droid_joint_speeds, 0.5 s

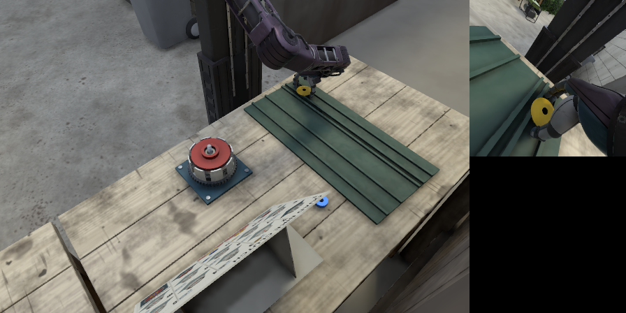R joints 59 7 -111 82 100 -71 -108, 261 44 22, -2 0 -100, -100 0 2, 59, tips 13 3 104, 20 76 105, 5 75 105, -8 33 55, -18 32 50. Torso joints 862. Base. Camera 842 -694 792, -51 36 -78, 63 78 -5

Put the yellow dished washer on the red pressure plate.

[0.00, 0.00, 0.00, 0.00, 0.00, 0.00, 0.00, 0.58, -0.002, 0.011, 0.000, -0.004, -0.013, 0.000, -0.001, -0.012, -0.001, 0.000, 0.000, 0.000, 0.000, 0.000, 0.000, 0.000, 0.000, 0.000, 0.000]
